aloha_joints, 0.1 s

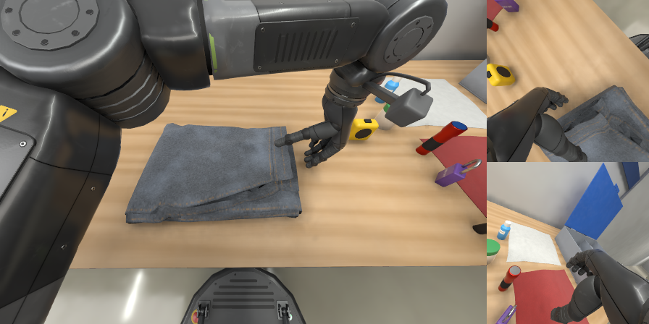R joints 135 97 -70 123 63 -103 49, 400 -528 202, 24 -20 -95, 73 -61 31, 78, tips 15 0 124, 21 93 126, 4 93 125, -13 93 122, -27 92 108. L joints 130 -13 -95 68 113 -93 -11, 447 -120 64, 0 64 -76, 0 76 64, 96, tips 15 9 124, 21 -102 125, 4 -102 125, -13 -103 122, -27 -100 105. Torso joints 101. Base. Head 0 38. Camera 229 -3 350, 56 0 -83, 0 -100 0
[2.270, -0.222, -1.650, 1.188, 1.976, -1.615, -0.184, 1.00, 0.015, 0.009, 0.124, 0.021, -0.102, 0.125, 0.004, -0.102, 0.125, -0.013, -0.103, 0.122, -0.027, -0.100, 0.105, 2.364, 1.691, -1.222, 2.149, 1.100, -1.795, 0.858, 0.82, 0.015, 0.000, 0.124, 0.021, 0.093, 0.126, 0.004, 0.093, 0.125, -0.013, 0.093, 0.122, -0.027, 0.092, 0.108, 0.101, 0.000, 0.000, 0.000, 0.001, 0.665]

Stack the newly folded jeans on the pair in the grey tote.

[2.235, -0.204, -1.623, 1.217, 1.931, -1.629, -0.164, 1.00, 0.015, 0.009, 0.125, 0.021, -0.103, 0.125, 0.004, -0.102, 0.125, -0.013, -0.103, 0.122, -0.028, -0.102, 0.104, 2.365, 1.691, -1.220, 2.149, 1.101, -1.796, 0.857, 0.82, 0.015, 0.000, 0.124, 0.021, 0.093, 0.126, 0.004, 0.093, 0.125, -0.013, 0.094, 0.122, -0.027, 0.095, 0.107, 0.101, 0.000, 0.000, 0.000, 0.003, 0.664]
